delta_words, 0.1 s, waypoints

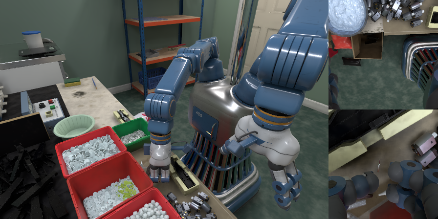R -14 474 393, -1 97 -23, -4 -23 -97, 8, tips 0 -16 108, 15 14 109, -15 14 109. L 179 301 264, 0 100 0, -55 0 83, 115, tips 0 72 116, 15 -71 117, -15 -71 117. Camera 510, 0 52 85, 100 1 0

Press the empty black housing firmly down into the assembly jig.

R left 3 down 6 cw 1 close 1t500501500i500500500m500501500 L up 1
